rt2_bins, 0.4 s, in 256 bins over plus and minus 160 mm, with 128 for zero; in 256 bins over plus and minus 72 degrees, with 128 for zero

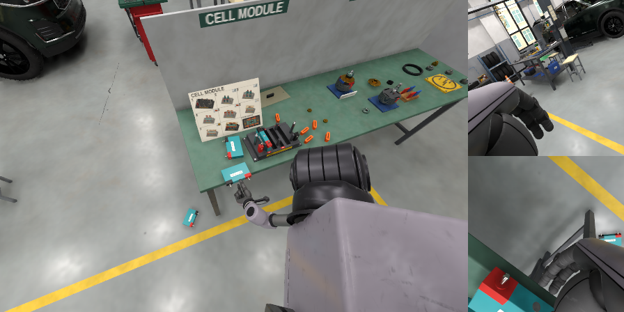R 207 -432 816, 54 -84 0, 0 0 -100, 44, tips 15 17 125, 23 76 125, 5 76 125, -11 40 66, -27 38 59. L 229 275 985, 30 -14 -94, -95 -10 -29, 42, tips 15 -18 124, 23 -75 125, 5 -75 125, -13 -76 122, -34 -76 109. Base. Camera 173 -67 1715, 10 -51 -86, -98 -19 0

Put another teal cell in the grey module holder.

0 136 116 128 128 128 128 139 128 128 128 128 128 128 128 128 128 128 128 128 128 128 128 128 128 128 128 128 128 143 128 128 128 128 128 128 128 128 128 128 128 128 128 128 128 128 128 128
